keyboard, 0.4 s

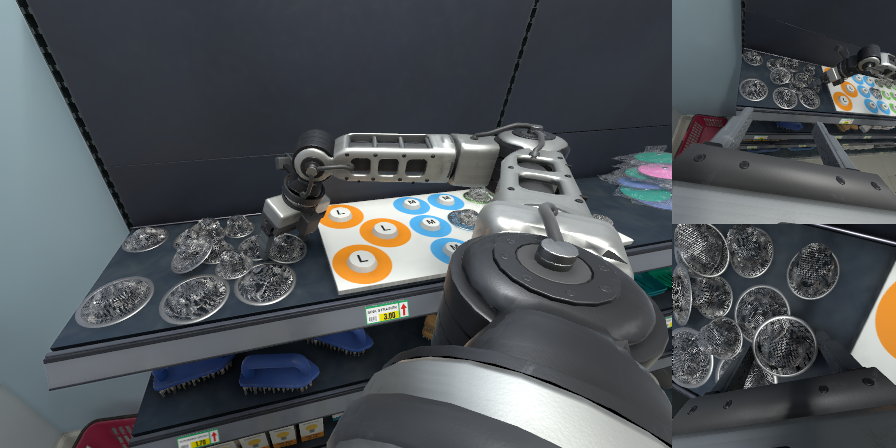R -101 332 441, -34 92 19, 68 10 72, 87. L -280 126 93, 7 57 82, 99 -12 0, 83. Base. Head -58 33. Camera 1373, 0 54 84, 100 0 0

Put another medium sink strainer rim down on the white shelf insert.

R> d47 r50 w23 k1 e4 l1 x7
